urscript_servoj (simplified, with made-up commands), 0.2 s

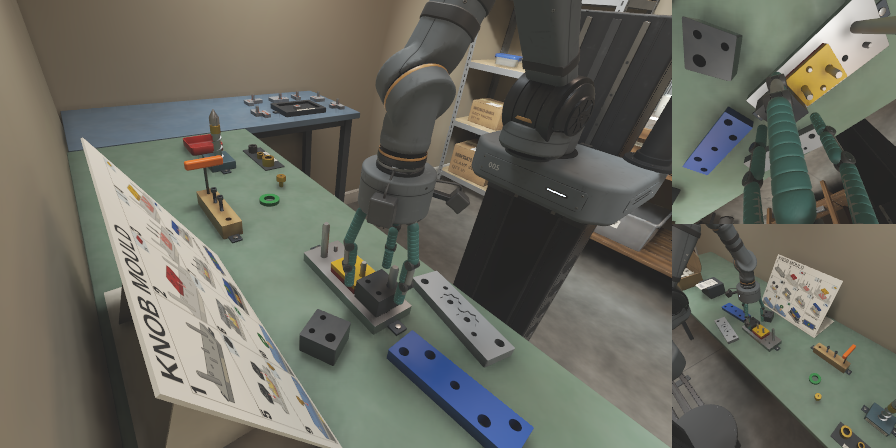R joints -19 24 28 126 -8 30 -13, 506 27 885, 0 0 -100, 1 -100 0, 81. Torso joints 762. Base. Camera 833 315 1266, -52 -66 -55, -81 58 7
servoj([-0.3313, 0.4107, 0.4909, 2.2043, -0.1312, 0.5177, -0.2246])
rq_move(94)
set_torso([0.762])
set_base([0.000, 0.000, 0.0000])

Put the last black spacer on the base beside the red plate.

servoj([-0.2949, 0.3509, 0.4392, 2.1406, -0.1667, 0.6577, -0.3681])
rq_move(84)
